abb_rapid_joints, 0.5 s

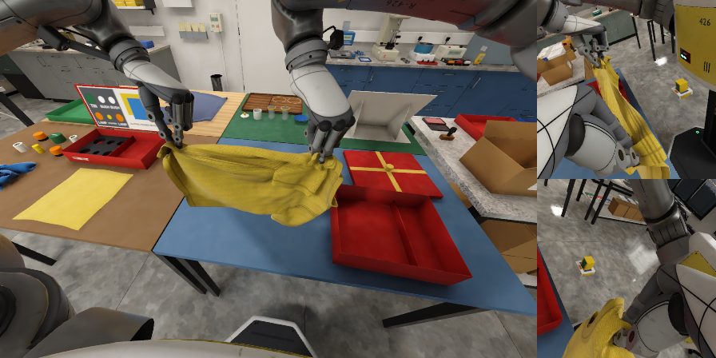R joints 110 40 -68 105 151 -112 -112, 424 -44 408, 0 0 -100, -85 -53 0, 0, tips 17 40 135, 18 58 136, 7 49 67, -11 46 60. L joints 76 88 -43 119 147 -84 -26, 424 258 408, -29 -1 -96, -1 100 0, 0, tips 17 -42 135, 18 -58 136, 7 -48 68, -11 -46 60. Torso joints 746. Base. Head 9 46. Camera 135 14 625, 69 10 -72, 15 -99 0
T_ROB_R: MoveAbsJ [110.0,40.1,-67.9,105.3,151.0,-111.9,-112.3], vmax, fine, tool0;
T_ROB_R: g_MoveTo 0.0;
T_ROB_R: Set_thumb [16.8,40.5,134.8];
T_ROB_R: Set_index [17.8,57.9,136.3];
T_ROB_R: Set_middle [7.0,48.7,67.3];
T_ROB_R: Set_ring [-10.8,46.2,60.2];
T_ROB_L: MoveAbsJ [75.5,87.9,-42.9,118.6,147.3,-83.8,-26.0], vmax, fine, tool0;
T_ROB_L: g_MoveTo 0.0;
T_ROB_L: Set_thumb [17.0,-41.5,135.2];
T_ROB_L: Set_index [17.6,-57.7,136.2];
T_ROB_L: Set_middle [6.9,-48.4,67.8];
T_ROB_L: Set_ring [-10.8,-46.4,60.0];
Set_torso [745.6];
Set_base [0.0,0.0,0.0];
Set_head [8.5,45.8];

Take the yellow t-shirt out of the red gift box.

T_ROB_R: MoveAbsJ [108.2,40.1,-68.1,108.8,149.8,-109.3,-111.2], vmax, fine, tool0;
T_ROB_R: Set_thumb [20.5,71.9,120.1];
T_ROB_R: Set_index [23.7,24.8,120.0];
T_ROB_R: Set_middle [7.0,47.9,67.9];
T_ROB_R: Set_ring [-10.7,45.4,60.8];
T_ROB_L: MoveAbsJ [72.8,89.5,-43.0,121.9,146.6,-81.1,-27.3], vmax, fine, tool0;
T_ROB_L: Set_thumb [20.9,-74.4,120.3];
T_ROB_L: Set_index [24.2,-25.0,119.6];
T_ROB_L: Set_middle [6.9,-47.6,68.4];
T_ROB_L: Set_ring [-10.8,-46.4,59.9];
